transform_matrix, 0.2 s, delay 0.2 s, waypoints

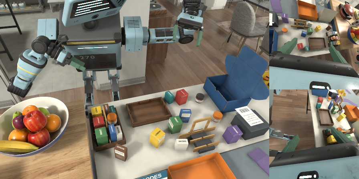R 351 -43 233, 8 81 -58, 91 18 38, 110. L 384 470 369, 69 -24 -68, -13 -97 21, 110. Base. Camera 1147 131 786, -73 9 -68, 11 99 1
right matrix: -0.411 0.908 0.083 0.351 0.560 0.179 0.809 -0.043 0.719 0.379 -0.582 0.233; gripper: 0.110
left matrix: 0.711 -0.134 0.690 0.384 0.056 -0.968 -0.245 0.470 0.701 0.213 -0.681 0.369; gripper: 0.110
base: 0.000 0.000 0.000

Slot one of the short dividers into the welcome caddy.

right matrix: -0.411 0.908 0.083 0.351 0.560 0.180 0.809 -0.043 0.719 0.379 -0.582 0.233
left matrix: 0.734 -0.042 0.678 0.417 -0.040 -0.999 -0.018 0.497 0.678 -0.014 -0.735 0.359
